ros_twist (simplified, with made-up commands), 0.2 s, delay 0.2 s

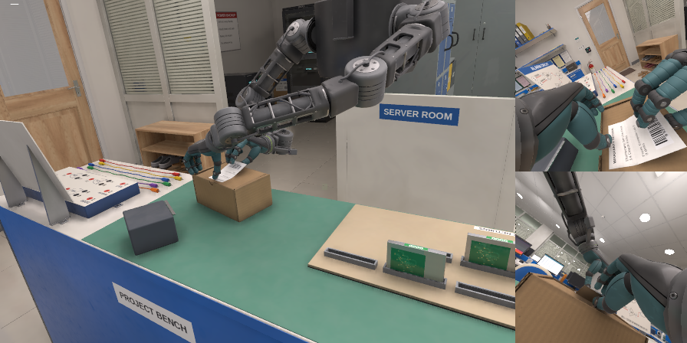R 561 -63 123, 87 4 -49, 49 -1 87, 14, tips 16 32 124, 24 61 126, 6 61 125, -10 40 66. L 645 -86 118, -8 -30 -95, -26 93 -27, 48, tips 14 -16 124, 21 -79 126, 4 -80 126, -13 -80 121. Base. Camera 1102 745 465, -57 -74 -36, -76 64 -10

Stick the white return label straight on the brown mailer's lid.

right_twist: {linear: {x: -0.067, y: -0.006, z: 0.006}, angular: {x: 0.00, y: 0.00, z: 0.00}}
right_gripper: {position: 0.019}
right_thumb: {thumb_x: 0.000, thumb_y: 0.000, thumb_z: 0.000}
right_index: {index_x: 0.000, index_y: 0.000, index_z: 0.000}
right_middle: {middle_x: 0.000, middle_y: 0.000, middle_z: 0.000}
right_ring: {ring_x: 0.000, ring_y: 0.000, ring_z: 0.000}
left_twist: {linear: {x: 0.000, y: 0.000, z: 0.000}, angular: {x: 0.00, y: 0.00, z: 0.00}}
left_gripper: {position: 0.051}
left_thumb: {thumb_x: 0.005, thumb_y: 0.005, thumb_z: -0.002}
left_index: {index_x: 0.000, index_y: 0.000, index_z: 0.000}
left_middle: {middle_x: 0.000, middle_y: 0.000, middle_z: 0.000}
left_ring: {ring_x: 0.000, ring_y: 0.000, ring_z: 0.000}
cmd_vel: {linear: {x: 0.000, y: 0.000}, angular: {z: 0.00}}
